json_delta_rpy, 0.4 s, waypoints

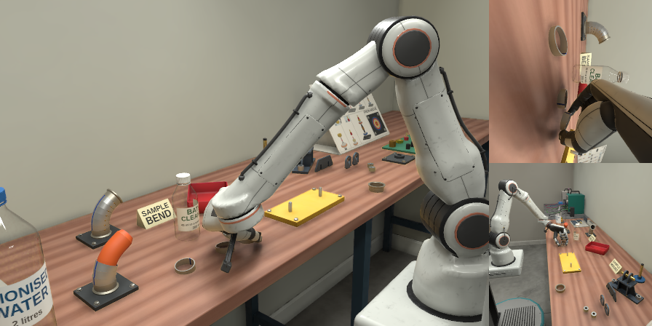R 526 120 23, 7 -79 -61, 100 8 1, 24, tips 21 34 176, 22 96 178, 9 62 99, -14 57 88, -30 56 80. Base. Camera -172 864 525, 65 -70 -29, -74 -67 -4

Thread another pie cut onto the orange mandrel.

{"arm": {"position": {"x": 18.0, "y": 57.2, "z": 65.9}, "rotation": {"roll": 11.4, "pitch": -9.2, "yaw": 7.6}, "grip": 0.07, "thumb": {"thumb_x": 0.3, "thumb_y": 13.7, "thumb_z": -2.8}, "index": {"index_x": 0.9, "index_y": -11.8, "index_z": -2.0}, "middle": {"middle_x": 0.1, "middle_y": 0.0, "middle_z": -6.9}, "ring": {"ring_x": -0.9, "ring_y": 1.2, "ring_z": -6.6}, "little": {"little_x": -0.1, "little_y": 1.5, "little_z": -4.4}}, "base": {"forward": 0.0, "left": -0.2, "turn_left": 0.0}}
